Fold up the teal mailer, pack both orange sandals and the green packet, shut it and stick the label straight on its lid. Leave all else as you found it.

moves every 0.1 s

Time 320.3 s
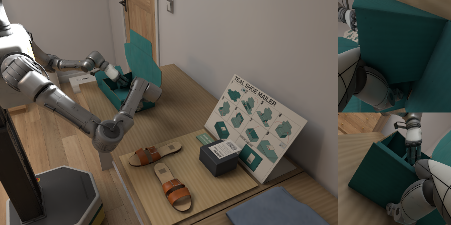C535 R457704559488597521450476583006t517541632i525563634m506564634r489566630e441664451 L431703624560571536449500586000t517458633i525444636m508446635r489448631e308681652

R498511500t501517493i498490496m500498499r500499500 Lt505466482
R498515500t501513495i498493497m500499499 Lt505466482m498510494
R498518500t500510497i499494498 L500503499t505466482
R499519500t500508498i499496499m500501500 Lt505466482
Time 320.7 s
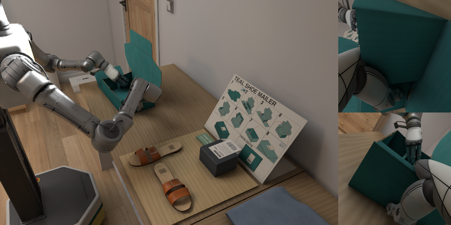C535 R457705559488597521450476583006t517541631i524562633m506564633r489565630e441664451 L431703624560571536449500586000t517458633i525445636m508446635r489448631e308681652

R499520500t500507499m500501501 Lt505466482
R498521500t500506499i500498500 Lt505466482
Rt500506499m500501501 Lt505466482
Rt500506498r500501501 Lt505466482
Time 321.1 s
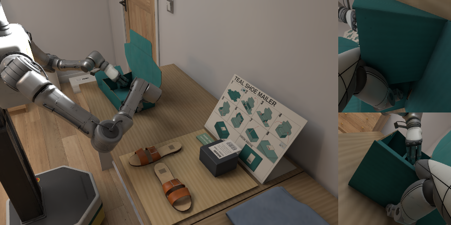C535 R457705560488597522450475583008t517539632i524561634m506565634r489565630e441664452 L431703624560571536449500586000t517458633i525445636m508446635r489448631e309681652

Rt500506498i500499499 Lt505466482
Rt500506498 Lt505466482
R499515499t501515495i499495498m500498499r500498499 Lt505466482
R499507499t503527488i498488495m500494497r500496499 Lt505466482
R499502499t503531486i498485494m500493497r500495498 Lt505466482
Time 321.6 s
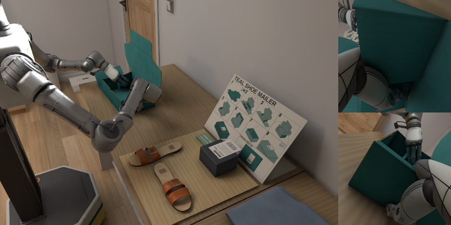C535 R457705559488597521449475583006t517540632i524561633m506563633r489564630e441664452 L431703624560571536449500586000t517458633i525445636m508446635r489448631e309681652

R498500500t503531485i498485494m500494498 Lt505466482
R498499500t503532485i498484493 Lt505466482
Rt504532484m500495498r500498500 Lt505466482
Rt504532484i498484493 Lt505466482
Rt504532484 Lt505466482
Rt504532484r500497499 Lt505466482
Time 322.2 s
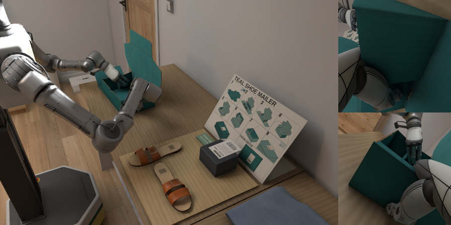C535 R457705559488597521449476583004t517541632i523560634m506561633r489562630e441664451 L431703624560571536449500586000t517458633i525445636m508446635r489448631e308681652

R499499500t504532484 Lt505466482
Rt504532484 Lt505466482
R499503500t502525489i500488495m500497499r500499500 Lt505466482
R498509501t501520492i500491497m500499500 Lt505466482
R498514501t501517494i500493497r499500500 Lt505466482
R498516501t501514495i499495498m499500500r500499500 Lt505466482
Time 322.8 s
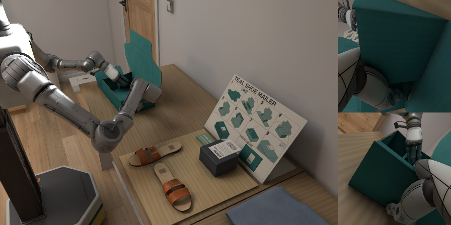C535 R457705559488597521450475583005t517540633i524560634m507562633r489563631e441664451 L431703624560571536449500586000t517458633i525445636m508446635r489448631e308681652

R498518500t501512496i499496498m500501500 Lt505466482
R498519500t500511497i499497499 Lt505466482
R498520500t500510497 Lt505466482
Rt500509498i500497500 Lt505466482
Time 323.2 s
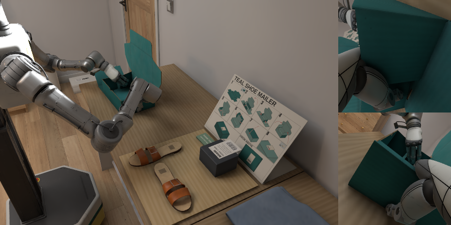C535 R457705559488597522450475583006t517539633i524561634m506563633r489562631e441664452 L431703624560571536449500586000t517458633i525445636m508446635r489448631e309681652

Rt500509498i500498500m500501501 Lt505466482
Rt500508498 Lt505466482
Rt500508497 Lt505466482
Rt500508498 Lt505466482
R498521500t500508498 Lt505466482
R498522500t500508498 Lt505466482
Rt500508498 Lt505466482
Rt500509498 Lt505466482
Rt500509498 Lt505466482
Lt506466482
R499517499t501518494i499494498m500498499r500499500 Lt506466482
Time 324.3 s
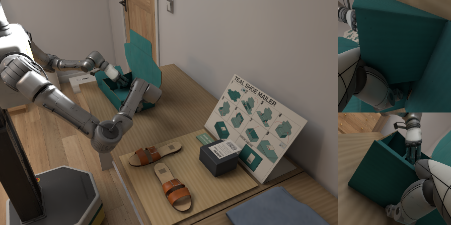C535 R457705560487597522450474582008t517538633i524560634m506564634r489562631e441665452 L431703624560571536449500586000t517458633i525445636m508446635r489448631e309681652

R499508499t503530487i498487494m500494497r500497499 Lt506466482
R499502499t504534483i498484492m499493496r500496499 Lt506466482
R499500499t504535483i498483492m499493497 Lt506466482
R499499499t504535483 Lt506466482
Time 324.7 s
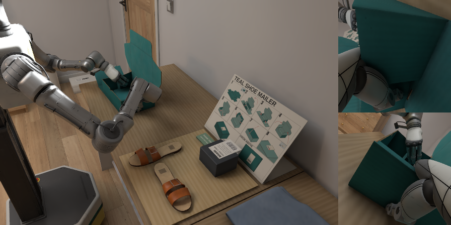C535 R457705559488597521449476583004t517540633i524560634m506561633r489561631e441664451 L431703624560571536449500586000t517458633i525445636m508446635r489448631e308681652

Rt504534483r500495498 Lt506466482
R499499500t504534482 Lt506466482
Rt504534483 Lt506466482
Rt504534483 Lt506466482
Rt504534483 Lt506466482
Rt504534483 Lt506466482
R499502500t503528487i499487494m500496498r500496499 Lt506466482
R498509501t502522491i499490496m501497499r500497499 Lt506466482
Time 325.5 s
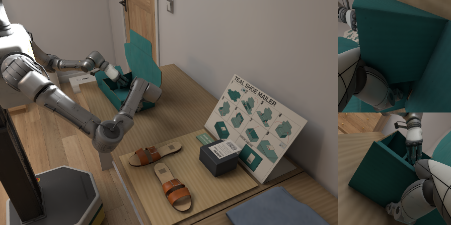C535 R457705559488597521449476583004t517540633i524560634m506561633r489561631e441664451 L431703624560571536449500586000t517458633i525445636m508446635r489448631e308681652

R498513502t501519493i499492497m501499500r500498499 Lt506466482
R498516501t501516494i499494498 Lt506466482
R498517501t501515495i500495498
R498519501t501513496i500496499m499500500r500499500
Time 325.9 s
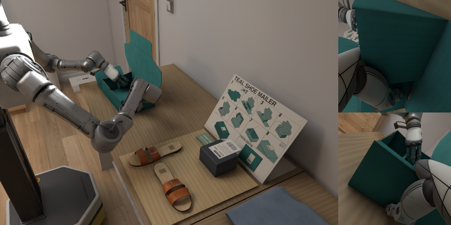C535 R457705560488597522450475583005t517539633i524560634m507561634r489561631e441665452 L431703624560571536449500586000t517458633i525445636m508446635r489448631e308681652

Rt501512496
Rt501512497m500501500
Rt501511497i500497499
Rt501511497
Rt501511497
R498520501t501511497i499498499
R498522501t501510497
R498523501t501510497
Rt501510497
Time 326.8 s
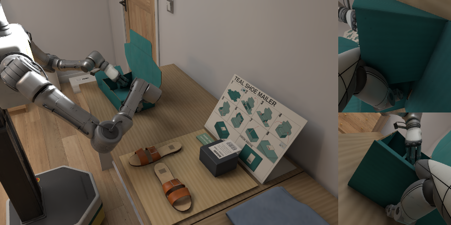C535 R457705560488597523450474582007t516538633i524560634m506562634r489561631e441665452 L431703624560571536449500586000t517458633i525445636m508446635r489448631e309681652

Rt501510497
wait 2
R499517499498500500500t501510498 Lt505472487i496517492m498507496
R500511497496500499500t501509498i500499500m500501501 L500502499t505479491i497513494m498505497r500504498
R500510497496500498500t500508498 L500502499499500500500t504483494i497510496m498504498r500503499
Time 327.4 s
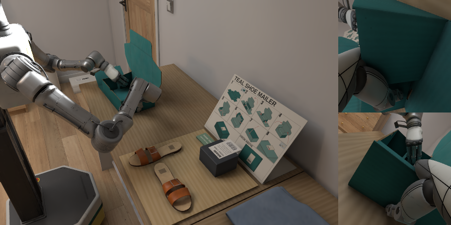C535 R457705559489597520449477583006t517539633i524561634m507562634r489562631e441664452 L431703624560571536449500586000t517459633i527445635m507446634r489448631e308681652

R501511497496500498500t500507498 Lt504485495i496507497m499503498r500502499
R500514497t500506498 Lt504488496m499503499
R500518498t500505499r500498499 Lt504489497i498507498m500502499
R500521498t500505499 Lt504490497i498506498r500502499
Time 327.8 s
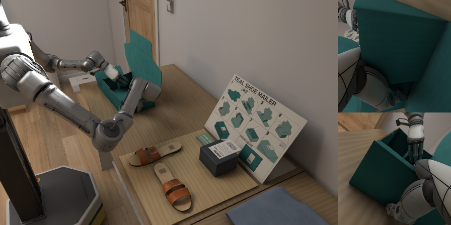C535 R457705559490598519449479583006t517540633i524562635m507564635r489563632e442664452 L431703624560572536449500586000t517459634i525444636m506445635r489447631e308681652

R500522497t500505499 Lt504491498
Rt500505499 Lt504491498m500502499
Rt500504499 Lt504492497i499505498m500501499r500501499
Lt504492497
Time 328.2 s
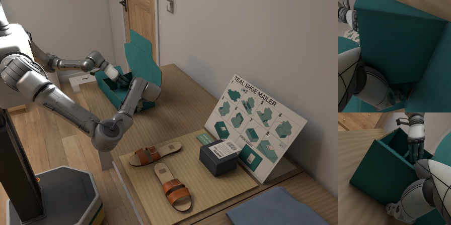C535 R457706559490598518449479583006t517541633i524562635m507564635r489563632e442664452 L431703624560572535449500586000t517460634i524444636m507445635r489447631e309681652

Lt504492497
R499521497t500506497i500495498 Lt503494499i500504499r500501500
R498517498501500502500t501513495i499492497m500497498r500497499 L501501499t501498500i500501500m500501500
R497513499504500504500t501517493i499490496m500496498r500496499 L501500499t500501500i499500500m500499500r500499500
R497513499503500503500t501517493 L501499500i499499500
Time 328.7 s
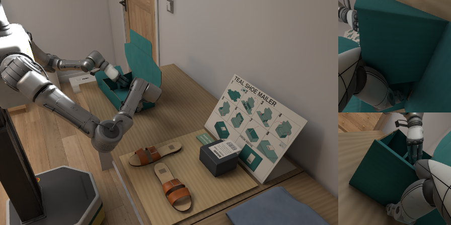C535 R457705559488597521449476583005t517540633i524561634m507562634r489562631e441665452 L431703624560572535449500586000t517461634i525444636m507445635r489447631e309681652

R497512498t502518493i499491497 L499496500500500500500t500501500m500498500r500498500
Rt502519493r500497499 L495488498498500503500i500499500e503493506
Rt502518494 L490480496495500507500t500503500i500497500m500497500r500497500e505486513
Rt502518494 L484471494491500511500t499506500i500491500m500491500r500492500e507476521
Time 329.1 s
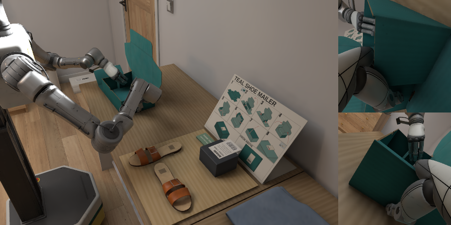C535 R457705559488597522450475583005t517540633i525560634m507562634r489562631e441665451 L429698623556576533449501586004t516462634i524442636m507443635r489445631e309678655

Rt502518494 L480465493489500514500t498510500i501485500m500487500r500484500e509469525
Rt502518493 L479463493489500515500t498511500i501486499m500486500r500489500e511466526
Rt502518493e498504500 L478463494488501515500t500501500i501499499m500499500r500496500e509465524
Rt502518493 L478468502486501514500t500501500i500501499m500500501r500498500e499466522
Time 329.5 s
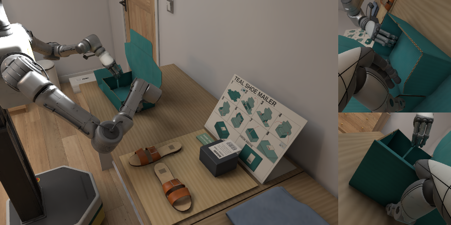C535 R457705559488597522450475583005t517540633i525560635m507562634r489562631e441664451 L419684620539590519449504586028t515473634i525428635m507429635r489432631e312664665

Rt502518493 L478475512484502511500t500502500i500499500m500498500r500495500e487468518
Rt502518493 L478486525483503507500t499508500i500492500m500492500r500491500e472475512
Rt502518493 L479495536481503503500t498510500i500490500m500489500r500489500
Rt502518493 L480501542481502501500t498510500i500490500m500490500r500490500
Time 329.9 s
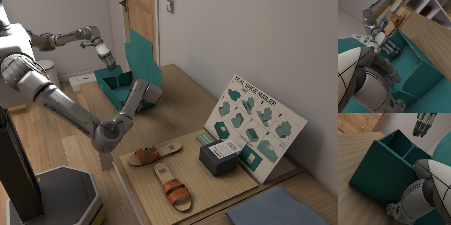C535 R457705559488597522450475583005t517540633i525560635m507562634r489562631e441664451 L409677628530595495451520585037t514478634i525424635m507424635r489424631e302653671

Rt502518494 L481503544481502500500t499505500
Rt502518494 L482503543481503499500t500501500i500497500
Rt502518493 L482503543481503499500
Rt502518493 L482505542481503500500t500498500
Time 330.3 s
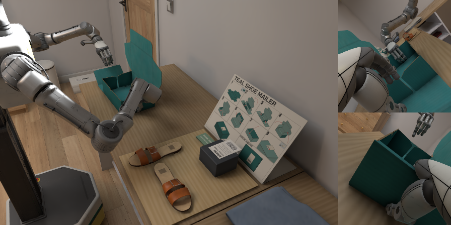C535 R457705559488597522450475583005t517540633i525560634m507562634r489562631e441664451 L401678646530590468455544578048t513482634i525418635m507418635r489417631e293654669

Rt502518493 L482509538482503499500
Rt502518493 L485519530483502496500
Rt502518493 L490528519484501493500t500498500i500501500m500501500r500502500
Rt502518493 L498533503487501494500t501495500i500505500m500505500r500505500
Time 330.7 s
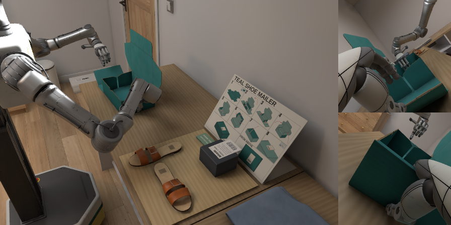C535 R457705559488597522450475583005t517540633i525560634m507562634r489562631e441664451 L395683658533578447460563567047t513481634i525418635m507418635r489417631e295662665

Rt502518494 L506534490491500496500r500505500
Rt502519494 L512532482494500497500t501495500i500504500m500505500r500504500
Rt502519493 L513528478496500498500t500496499m500501500r500505500
Rt502518493 L515522475t500501500m500501500r500501500
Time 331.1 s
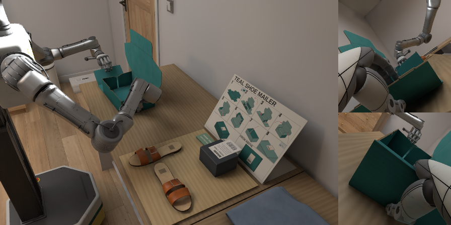C535 R457705559488597522450475583005t517540633i525560634m507561634r489562631e441664451 L398696653538567437465574558036t514476634i525423635m507423635r489423631e300673658

Rt502518493 L515517474t500498500i500504500m500503500r500503500
Rt502518493 L511507482t500497500m500505500r500503500
Rt502518493 L505499492i500504500r500505500e501500501
Rt502518493 L502492497501500500500t501496500i500504500m500504500
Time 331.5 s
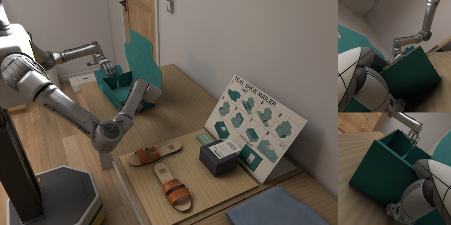C535 R457705559488597522450475583005t517540633i525560634m507561634r489562631e441664451 L403701644538567437465574557030t515473634i525427635m507427635r489428631e302676655

Rt502518493 L501487497502500500500t500498500i500501500m499500500r500504500
Rt502518493 L502482495502500501500t500491498i499503499m500501499
Rt502518494 L504479493502500502500t501484496i499507498m500503499
Rt502518494 L506478491503500502500t502480494i499509497m500504498
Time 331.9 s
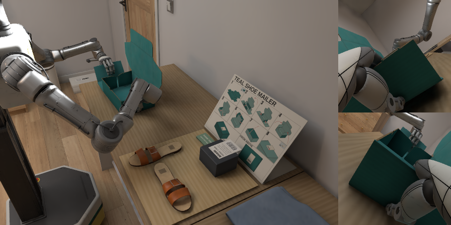C535 R457705559487597522450474583005t517540633i525560635m507562634r489562631e441664451 L404695643537570439463572559021t516468633i524431634m506429634r489431631e300674658

R497513499500500501500t502518493 L506478488505500503500t501485495m500503499
Rt502518493 L508480485506500504500t501484495i500505499m500504499r500503500
Rt502518493 L509481483507500504500t500488497
Rt502518493 L510482482508500505500t499490498m500503500r500503500e505483512
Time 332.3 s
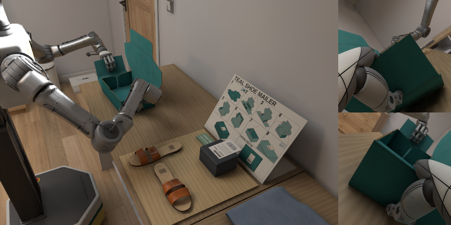C535 R457705559487597522450474583005t517539633i525560634m507561634r489562631e441664451 L407686638533577446460564566006t517458631i524439632m506434633r489434631e301668662

Rt502519493 L510484482509500505500t498496500i500500501r500503500
Rt502519493 L510487482510500505500t498500500i500499501m500501501r500503500
Rt502518493 L510490483509500505500t498501501i500499501m500500501
Rt502519493 L507493487505500504500t500499500i500500499m500499500r500499500
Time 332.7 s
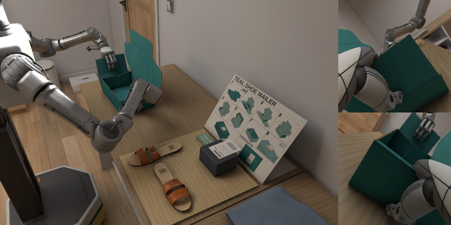C535 R457705559488597522450475583005t517539633i525560634m507561634r489562631e441664451 L411681632526587457455550574007t517460632i524438634m506436634r489437631e304661667

Rt502518493 L504494493501500501500t501497499i500502499m500500499
Rt502519493 L497489505497500498500t501496498i500501499m500500499r500498500
Rt502518493 L489482518493500496500t501497499i500499500m500499500r500498500
Rt502518494 L481480530491500495500t500498499m500498500r500498500
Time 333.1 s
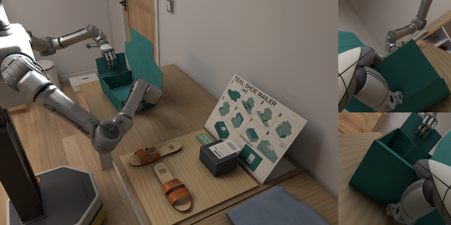C535 R457705559487597523450474582005t517540633i525560635m507562634r489562631e441664451 L410676634527585455456553572007t517460632i524439633m506435633r489435631e303659667

Rt502518494 L476483538491500494500t500501499i500496500m500496500r500496500
Rt502518494 L474492543492500495500t499508500i500492501m500493501r500492500
Rt502518493 L473501545493500496500t498514502i501487502m500489502r500488500e488499499
Rt502518493 L474511543494501497500t497517502i501484502m500487501r500488500e492500499
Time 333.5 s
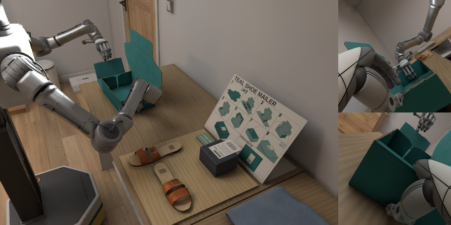C535 R457705559487597522450474583005t517540633i525560635m507562634r489562631e441664451 L399671651534576445460564565021t516466632i524431634m506428634r489427631e296659667

Rt502518493 L476519540496501498500t497517502i500484502m500486501r500487500
Rt502518493 L480530533497500499500t497515501i500485501m500487501r500487500
Rt502518493 L486539523t498514500i500487500m500488500r500487500
Rt502518493 L496542506501500501500t498511500i500490500m500491500r500490500
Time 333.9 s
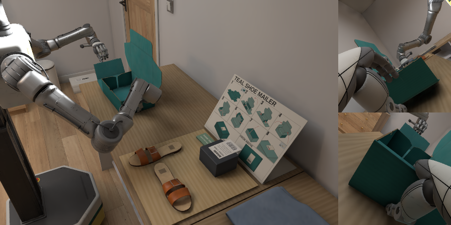C535 R457705559488597522450475583005t517539633i525560634m507562634r489562631e441664451 L391683665536572441462569561059t513486634i525411635m507411635r489410632e295663665

Rt502518493 L505538492503501502500
Rt502519493 L505524491r500498500
Rt502519493 L502508496
Rt502518494
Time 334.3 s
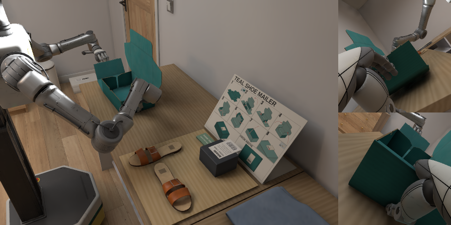C535 R457705559488597522450475583005t517539633i525560634m507561634r489562631e441664451 L392694663535574443462567563071t511493634i525405636m507406635r489405631e297667662

Rt502518493
Rt502519493
Rt502519493
Rt502519493 L501500500
Rt502519493 L502500500
Rt502519493
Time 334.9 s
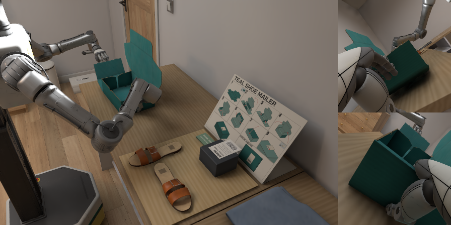C535 R457705559488597522450475583005t517539633i525560634m507561634r489562631e441664451 L392694664535574443461567564071t511493634i525405636m507406635r489405631e298667662

Rt502519493
Rt502519493
Rt502519493
Rt502519493 L505503490e500501499
Rt502519493 L514508475500499500500e501508495
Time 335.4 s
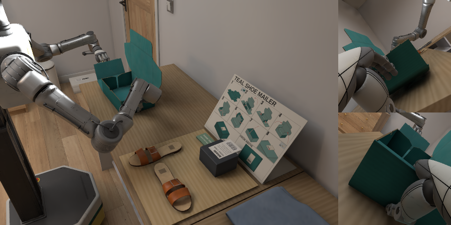C535 R457705559488597522450475583005t517539633i525560634m507561634r489562631e441664451 L393694662535574443461567564071t511493634i525405636m507406635r489405631e298667662

Rt502519493 L519511466499499499500e504515490
Rt502519493 L520509466496500498500e507517488
Rt502518493 L518506470495500497500
Rt502518493 L517504473495500497500m500499500
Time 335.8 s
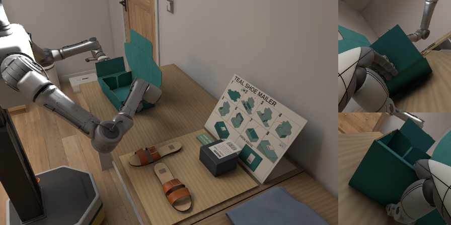C535 R457705559487597522450475583005t517539633i525560634m507561634r489562631e441664451 L401698648536571440463571560071t511493634i525405636m507406635r489405631e300673658

Rt502519493 L515502476496500497500
Rt502519493 L514500478
Rt502519493 L512498480499500499500
Rt502519493 L510495483
